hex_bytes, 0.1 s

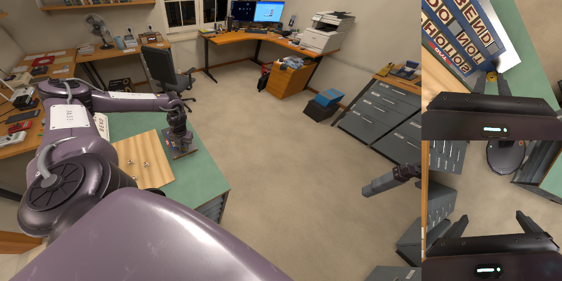R 370 283 69, 0 100 0, -82 0 58, 110. L -146 609 456, 0 100 0, 98 0 -20, 25. Base. Head 35 50. Camera 664, 0 77 64, 100 0 0

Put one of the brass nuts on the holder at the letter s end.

8008008008008008000007FF800800807811A7EDDD800800800800800
